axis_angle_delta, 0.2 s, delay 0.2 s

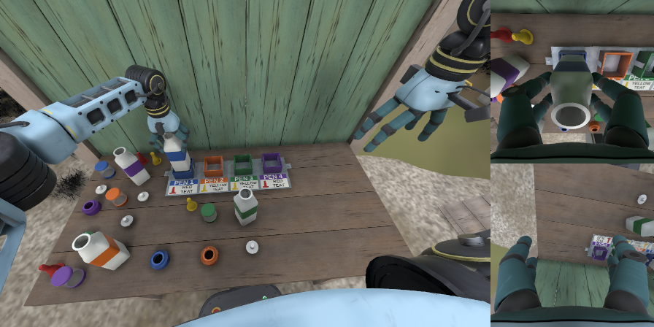R 334 -392 339, 0 0 -100, 0 100 0, 112, tips 19 -66 131, 19 66 131, -19 66 131, -19 -66 131. L 600 111 161, 0 0 -100, -16 -99 0, 49, tips 19 32 130, 19 -34 131, -19 -34 131, -19 32 131. Base. Camera 127 -19 614, 60 -15 -79, -24 -97 0

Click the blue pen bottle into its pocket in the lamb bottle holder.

right position: 0.0 0.0 0.0; rotation: -0.65 -0.75 -0.05 0.1
left position: 0.0 0.0 -3.7; rotation: 0.13 -0.97 -0.22 0.1; gripper: 3.4; thumb: 0.0 -2.2 -0.6; index: 0.0 3.6 -1.3; middle: 0.0 3.5 -1.3; ring: 0.0 -3.4 -1.3
base: 0.0 0.0 0.0
